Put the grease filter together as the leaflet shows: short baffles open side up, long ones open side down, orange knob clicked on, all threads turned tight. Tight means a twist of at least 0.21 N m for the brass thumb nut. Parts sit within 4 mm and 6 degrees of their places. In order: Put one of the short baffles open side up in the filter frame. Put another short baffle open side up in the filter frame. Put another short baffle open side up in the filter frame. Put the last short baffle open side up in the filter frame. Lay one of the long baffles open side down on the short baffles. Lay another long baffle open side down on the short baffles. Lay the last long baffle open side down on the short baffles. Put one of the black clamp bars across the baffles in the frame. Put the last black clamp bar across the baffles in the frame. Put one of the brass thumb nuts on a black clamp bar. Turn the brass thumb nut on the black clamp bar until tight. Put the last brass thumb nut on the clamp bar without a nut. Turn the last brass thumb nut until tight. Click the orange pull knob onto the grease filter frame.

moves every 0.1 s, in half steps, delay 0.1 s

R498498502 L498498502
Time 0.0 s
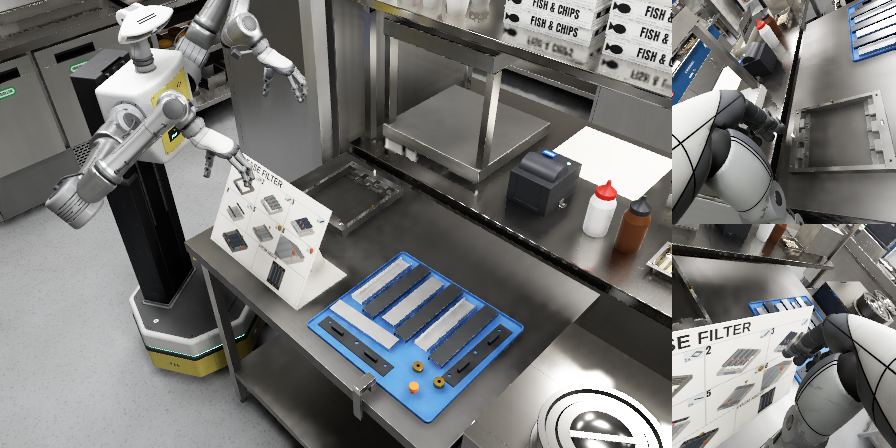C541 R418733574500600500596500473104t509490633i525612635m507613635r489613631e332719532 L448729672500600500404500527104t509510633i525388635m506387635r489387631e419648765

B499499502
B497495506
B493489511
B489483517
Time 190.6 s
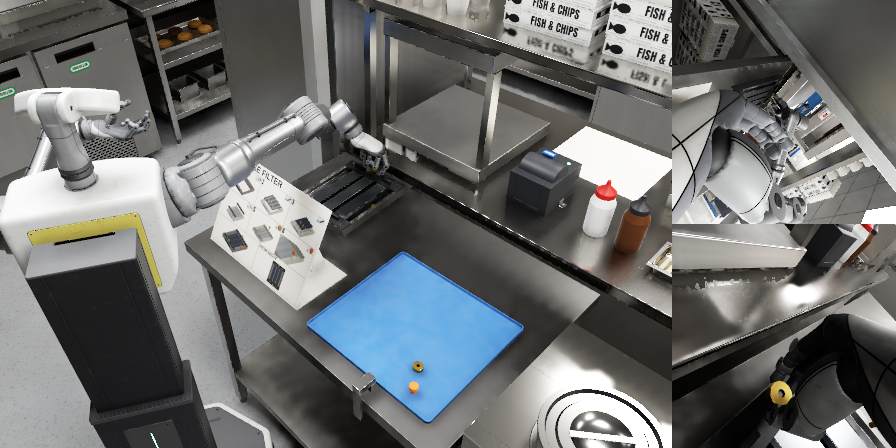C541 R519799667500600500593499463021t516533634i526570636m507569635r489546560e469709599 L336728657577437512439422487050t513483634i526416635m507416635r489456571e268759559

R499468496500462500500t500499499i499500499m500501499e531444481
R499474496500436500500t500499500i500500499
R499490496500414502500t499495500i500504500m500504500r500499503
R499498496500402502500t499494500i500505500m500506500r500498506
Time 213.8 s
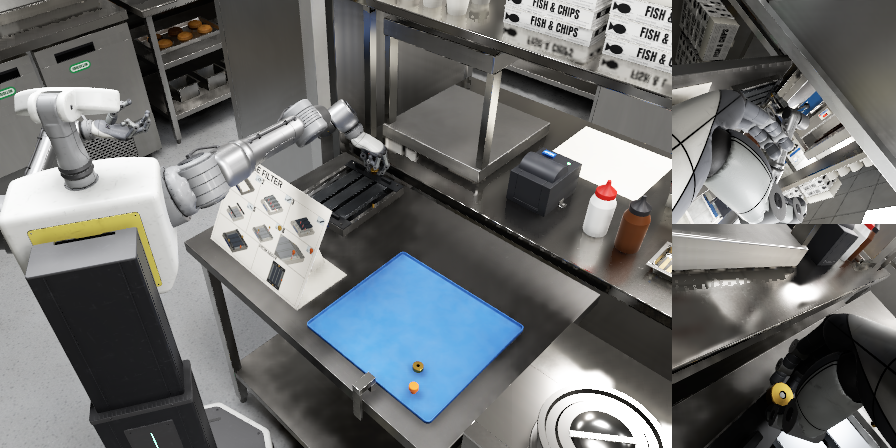C541 R519800668500600500592500462019t516533634i526567635m507568635r489547560e468711599 L336728657577437512439422487050t513483634i526416635m507416635r489456571e268759559

Rt500509498i499495499m500496499
R494496493500496500500t500500499i500499500m500499500
R495486495500488500500t500499500i500501500m500501500
R497470495500476500500e523456491
R499466496500454500500t500499500i499500499m500500499
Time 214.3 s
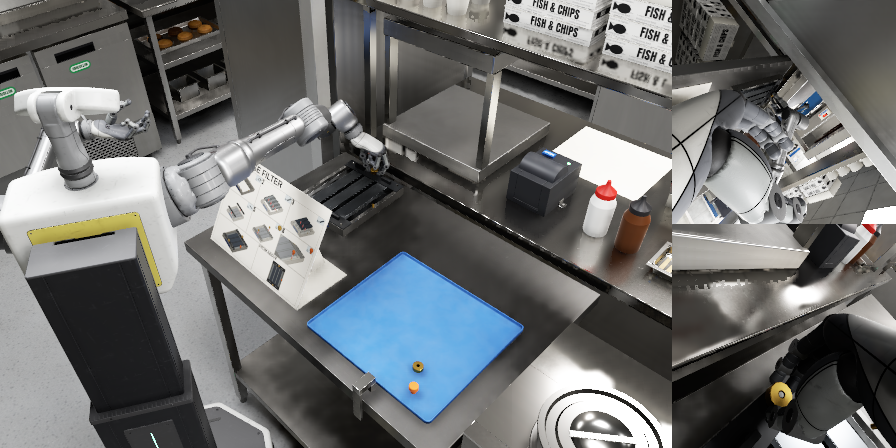C541 R519799668500600500594500465022t516532634i526570636m507570636r489547560e470709598 L336728657577437512439422487050t513483634i526416635m507416635r489456571e268758559

R499478496500426500500t500499500m500501500
R499492496500408502500t499495500i500506500m500505500r500498504
R497498496500402502500t499494500i500507500m500506500r500499505
R497498496502402502500r500499506e552476444
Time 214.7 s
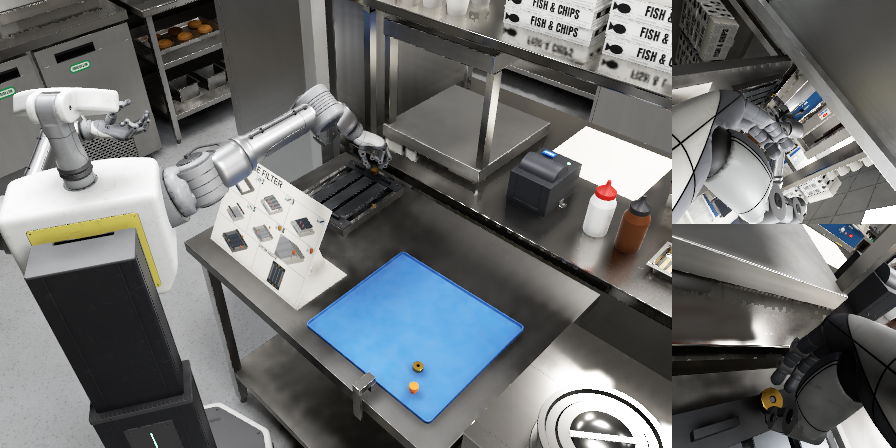C541 R519795668501600499599499514025t515530634i526571635m507572635r489546561e482696588 L336728657577437511439422487050t513483634i526416635m507416635r489456571e268759559

R499498496503402504500i500502500r500499506
R497498496501400504500r500499505
R499496496500400502500r500498504
R499498496502400502500
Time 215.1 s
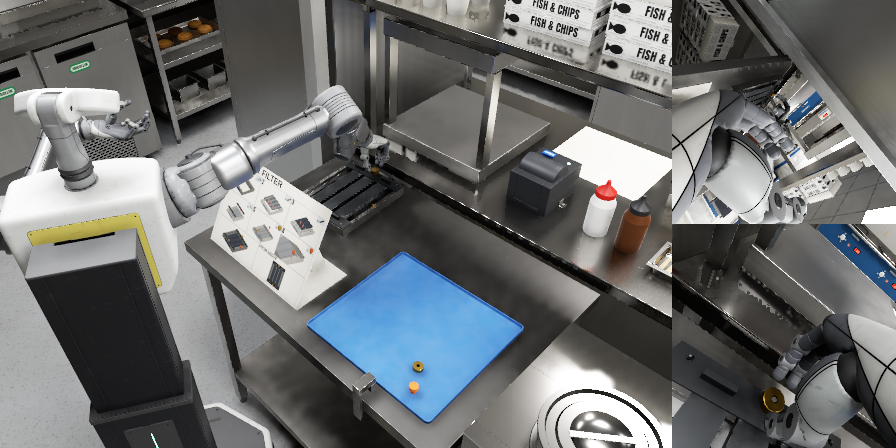C541 R519795668501600499564501577034t514526634i526576635m507576635r489545569e492691576 L336728657577437512439422487050t513483634i526416635m507416635r489456571e268759559

R502496500504402501500e478508533
R500492502504404501500e478536533
R496492501500406502500e487578523 Le503496505
R498498492498422502500e487598517
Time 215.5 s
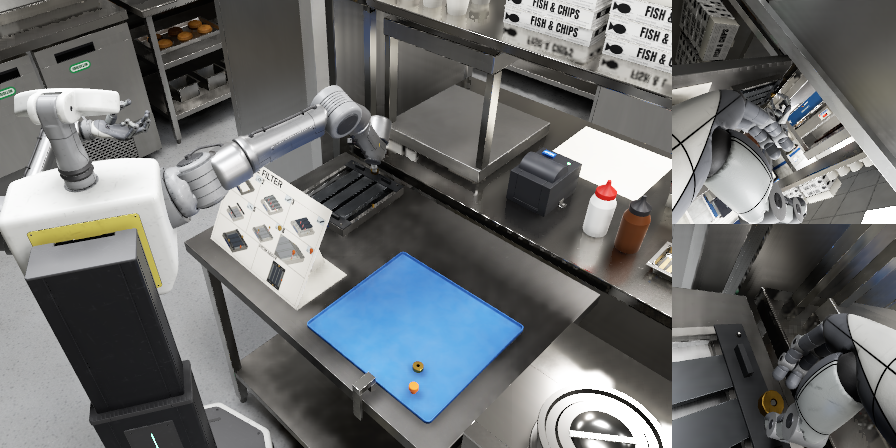C541 R519795669501600501497499600035t514525634i526576635m507576635r489543571e491693578 L336728657577437512439422487050t513483634i526416635m507416635r489456571e269759560

R500500490498458502500e488570511
hold
hold
hold
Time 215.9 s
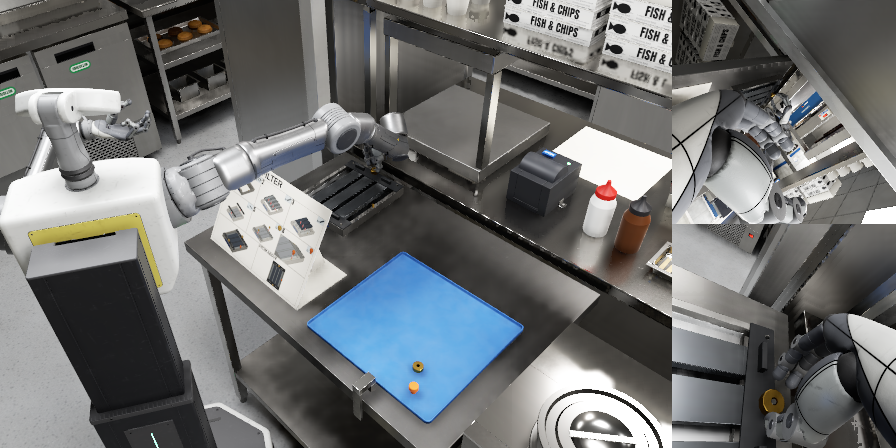C541 R519795668500600500462500592035t514525634i526576635m507576635r489543571e490705580 L336728657577438512439422487050t513483634i526416635m507416635r489456571e268759559

R499508494t500501500i500498500m500498500
R499522494500502500500t501505500i500495500m500494500e496538501
R499520496t501508500i500492500m500491500e496538499
R499510496502502500500t502510500i500490500m500490500e498526498
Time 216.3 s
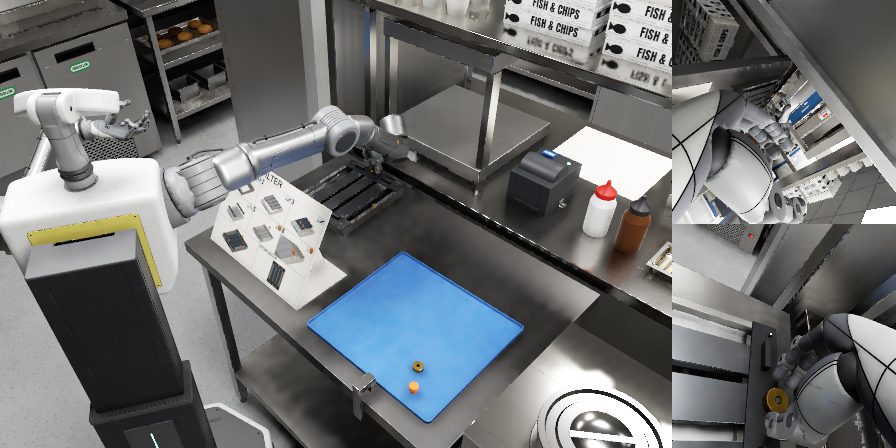C541 R519798668500600500462500593031t515527634i526574635m507574635r489543571e490708580 L336728657577437512439422487050t513483634i526416635m507416635r489456571e268759560

R497502495502504500500t501509501i500491500m500495500e500512500
R497500495500506500500t500499500i500501500m500499500e498508498
R497500495500516500500t500507498i499498499m500496498r500500499e504494499
R497500495500530500500t501515494i498495497m500492496r500500497
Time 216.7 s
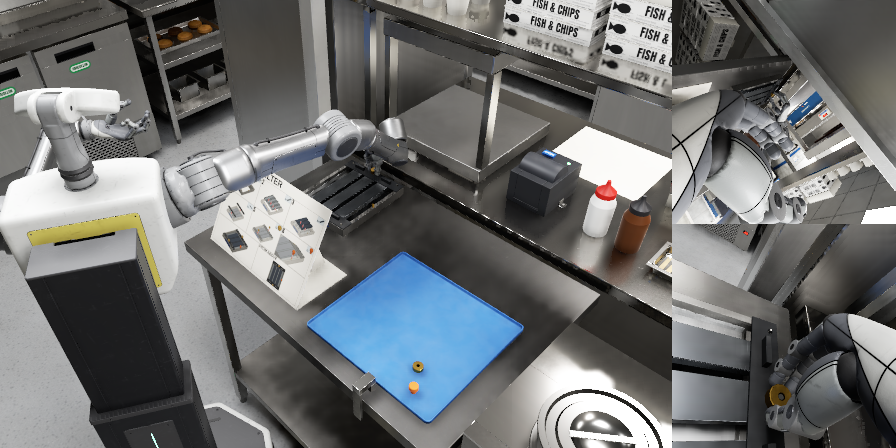C541 R519799668500600500465500594021t515531635i526567636m507569636r489543571e491709578 L336728657577437512439422487050t513483634i526416635m507416635r489456571e268759559

R497498496500556500500t502519493i498492497m499490495
R497496496500582498500t502518494r500500497
R497494496500596498500t502519494i499491497m500490496r500500497
R497494496502598500500t501519495i499491498r500500497
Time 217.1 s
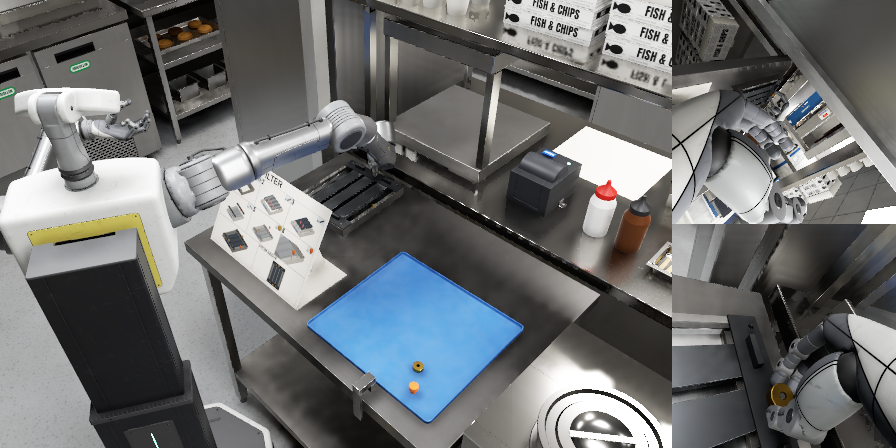C541 R519800668500600500505500600019t516532634i525567635m506568635r489543568e494699575 L336728657577437511439422487050t513483634i526416635m507416635r489456571e268759559

R498494498502598500500t501519495r500500497e479480525
R497494496500600498500t501519494r500501497e480510529
R496496493496600499500t502521494m499490497r500501497
R496496493498598498500t502519494
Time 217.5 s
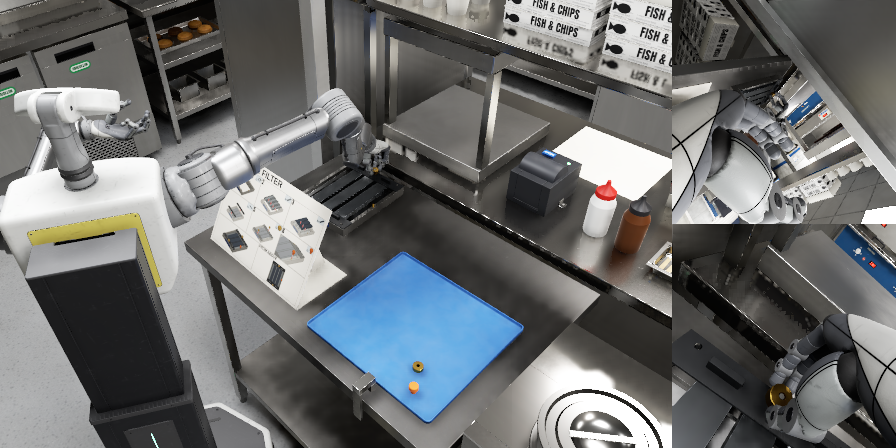C541 R519800668499600501571499571019t516532634i526567635m507568635r489544564e491694578 L336728657577437512439422487050t513483634i526416635m507416635r489456571e268758559

R497496495498598498500t501519494i498491497m499489496r500501498
R499496494498598498500t501518494
R499496494498592498500t501518494r500501499
R497496495498586498500t501519494r500502499
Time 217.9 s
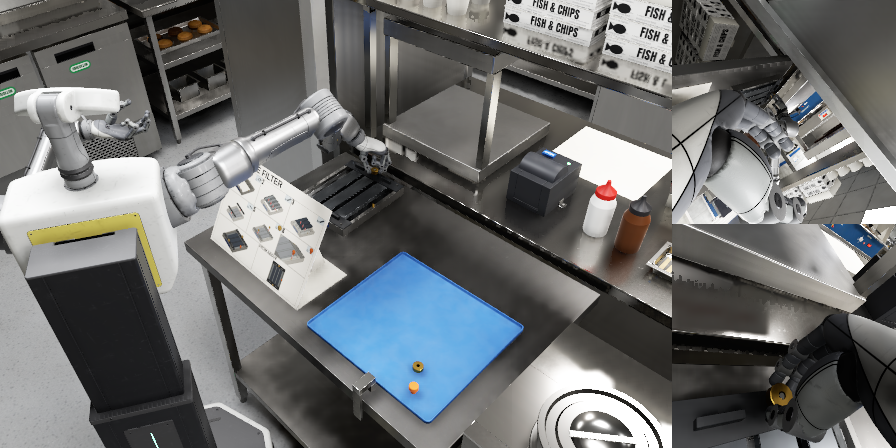C541 R519800668500600501600500506018t516533634i526567635m506567635r489545561e481700590 L336728657577437512439422487050t513483634i526416635m507416635r489456571e268759559

R494496493498562498500t501519494m500490496
R494496493500528500500t501519494
Rt501519494
Rt501519494
